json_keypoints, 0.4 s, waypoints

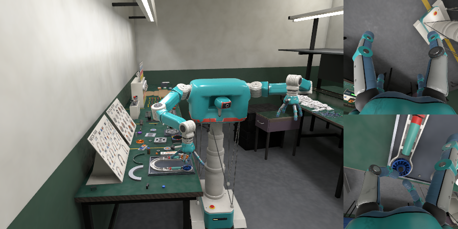R 546 -287 858, 0 0 -100, -88 47 0, 15, tips 0 -14 111, 96 0 109, 0 14 111, -93 0 111. L 394 360 1071, 0 0 -100, 0 -100 0, 126, tips 0 73 123, 73 0 123, 0 -73 123, -73 0 123. Base. Camera 1736 -408 1516, -95 3 -30, 4 100 -2
{"right": {"points": [546.3, -286.7, 978.5, 561.6, -295.3, 858.5, 530.8, -278.8, 858.5], "thumb": [0.0, -13.9, 110.9], "index": [96.2, 0.0, 108.6], "middle": [0.0, 14.5, 111.3], "ring": [-93.5, 0.0, 111.0]}, "left": {"points": [394.3, 359.5, 1191.3, 394.1, 286.5, 1071.3, 394.0, 432.6, 1071.3], "thumb": [0.0, 72.7, 123.1], "index": [72.8, 0.0, 123.1], "middle": [0.0, -72.8, 123.1], "ring": [-72.8, 0.0, 123.1]}, "base": [0.0, 0.0, 0.000]}

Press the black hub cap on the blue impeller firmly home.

{"right": {"points": [546.9, -287.7, 968.4, 556.7, -293.3, 848.4, 536.9, -282.8, 848.4], "thumb": [0.0, -8.8, 110.8], "index": [96.3, 0.0, 108.8], "middle": [0.0, 7.0, 111.3], "ring": [-95.9, 0.0, 108.6]}, "left": {"points": [394.1, 359.5, 1191.4, 393.9, 286.5, 1071.4, 393.8, 432.6, 1071.4]}, "base": [0.2, 0.0, 0.000]}
